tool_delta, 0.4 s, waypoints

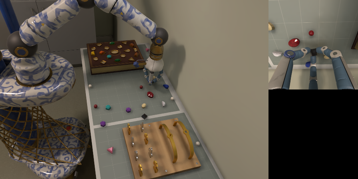R 136 669 721, 0 100 0, 28 0 96, 19, tips 0 -18 146, 16 9 147, -14 8 146. Base. Camera 711, 5 72 70, 100 -7 0

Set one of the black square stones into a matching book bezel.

R569508464500500467485t500505498i494496497m507496496 B500500500
